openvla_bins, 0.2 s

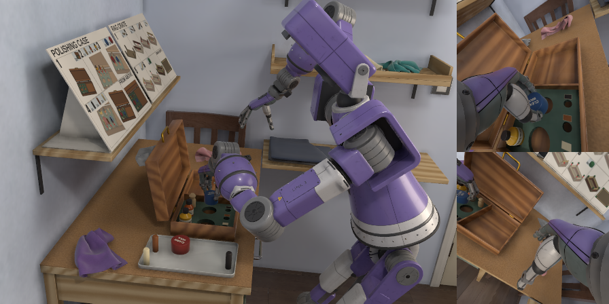R 113 -102 1760, -5 92 40, -100 -7 3, 96, tips 15 -12 123, 21 106 124, 4 106 125, -13 107 122. L -57 141 1517, -5 92 39, 51 36 -78, 41, tips 15 -18 124, 23 -74 125, 6 -75 125, -10 -42 56. Base. Camera 826, 5 -92 -39

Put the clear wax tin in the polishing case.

128 128 128 128 128 128 255 128 128 128 128 128 128 128 128 128 128 128 128 125 132 139 128 131 130 71 128 128 128 128 128 128 128 128 128 128 128 128 128 128 128
